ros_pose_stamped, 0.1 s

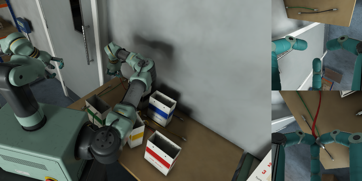R 656 -59 1084, 31 5 -95, -95 -1 -31, 9, tips 0 -12 131, 13 8 133, -10 2 130. L 440 203 1218, 45 -25 -86, -89 -6 -45, 39, tips 0 28 132, 24 -13 132, -24 -14 132. Base. Camera -229 -338 1801, 73 11 -68, 20 -98 6
right_pose: {position: {x: 0.6565, y: -0.0595, z: 1.0839}, orientation: {x: -0.705, y: 0.691, z: -0.094, w: 0.129}}
right_gripper: {position: 0.0089}
right_thumb: {thumb_x: 0.0000, thumb_y: -0.0121, thumb_z: 0.1315}
right_index: {index_x: 0.0128, index_y: 0.0085, index_z: 0.1327}
right_middle: {middle_x: -0.0097, middle_y: 0.0018, middle_z: 0.1305}
left_pose: {position: {x: 0.4396, y: 0.2026, z: 1.2179}, orientation: {x: -0.680, y: 0.683, z: -0.256, w: 0.072}}
left_gripper: {position: 0.0391}
left_thumb: {thumb_x: 0.0000, thumb_y: 0.0275, thumb_z: 0.1322}
left_index: {index_x: 0.0240, index_y: -0.0135, index_z: 0.1322}
left_middle: {middle_x: -0.0240, middle_y: -0.0136, middle_z: 0.1323}
base: {forward: 0.0000, left: 0.0000, turn_left: 0.000}

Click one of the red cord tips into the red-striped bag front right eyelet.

right_pose: {position: {x: 0.7051, y: -0.0882, z: 1.1082}, orientation: {x: -0.694, y: 0.680, z: -0.138, w: 0.193}}
right_gripper: {position: 0.0000}
right_thumb: {thumb_x: 0.0000, thumb_y: -0.0085, thumb_z: 0.1298}
right_index: {index_x: 0.0050, index_y: 0.0026, index_z: 0.1279}
right_middle: {middle_x: -0.0038, middle_y: 0.0027, middle_z: 0.1277}
left_pose: {position: {x: 0.4397, y: 0.2027, z: 1.2178}, orientation: {x: -0.680, y: 0.683, z: -0.256, w: 0.073}}
left_gripper: {position: 0.0392}
left_thumb: {thumb_x: 0.0000, thumb_y: 0.0277, thumb_z: 0.1323}
left_index: {index_x: 0.0243, index_y: -0.0136, index_z: 0.1323}
left_middle: {middle_x: -0.0243, middle_y: -0.0137, middle_z: 0.1324}
